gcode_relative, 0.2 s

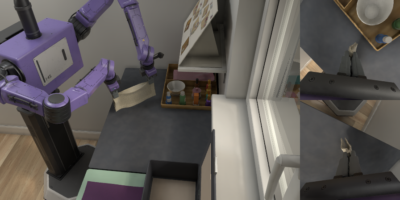R 308 153 895, -9 23 -97, -82 53 20, 7. L 416 331 895, -8 23 -97, 83 -52 -20, 7. Base. Camera 1075 -710 1829, -41 63 -66, 87 49 -7

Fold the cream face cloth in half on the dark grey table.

T1 G91 G1 X-11.0 Y11.4 Z0.6 A1.1 B2.4 C-6.3 S5.6
T2 G91 G1 X10.0 Y-5.8 Z-0.6 A1.3 B2.6 C-6.7 S5.8
